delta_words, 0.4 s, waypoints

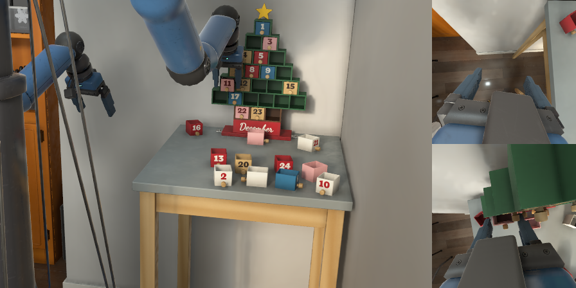R 47 323 1676, 7 88 46, 99 0 -15, 56. L -336 396 1578, 19 87 46, 92 0 -38, 94. Base. Camera 1259, 1 30 95, 100 -4 0

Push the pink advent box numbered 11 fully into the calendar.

R down 10 near 25 tipaway 0 L right 0 B500500500
